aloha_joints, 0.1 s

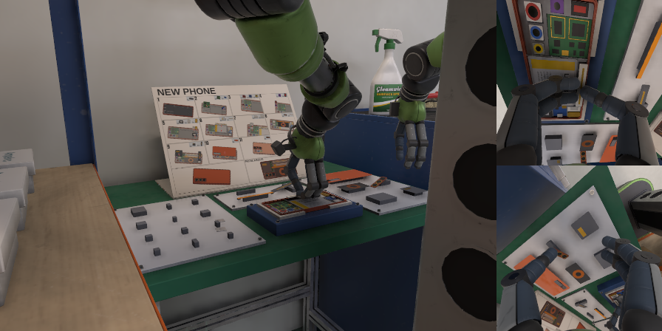R joints 13 -32 109 -17 -40 -153, 296 -291 86, 0 0 -100, -86 50 0, 66, tips 0 -42 145, 12 41 147, -12 41 147. L joints -56 -11 83 -46 -55 -102, 326 -10 28, 8 2 -100, 100 0 8, 1, tips 0 10 129, 12 -8 131, -12 -8 131. Torso joints 824. Base. Camera -282 428 271, 87 -44 -23, -46 -89 -2
[-0.980, -0.188, 1.452, -0.807, -0.951, -1.789, 0.00, 0.000, 0.010, 0.129, 0.012, -0.008, 0.131, -0.012, -0.008, 0.131, 0.224, -0.558, 1.905, -0.301, -0.693, -2.672, 0.52, 0.000, -0.042, 0.145, 0.012, 0.041, 0.147, -0.012, 0.041, 0.147, 0.824, 0.000, 0.000, 0.000]

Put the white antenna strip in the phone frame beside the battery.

[-0.981, -0.185, 1.439, -0.813, -0.945, -1.778, 0.00, 0.000, 0.006, 0.127, 0.012, -0.006, 0.130, -0.012, -0.006, 0.129, 0.224, -0.558, 1.905, -0.301, -0.693, -2.672, 0.52, 0.000, -0.042, 0.145, 0.012, 0.042, 0.147, -0.012, 0.041, 0.147, 0.824, 0.000, 0.000, 0.000]
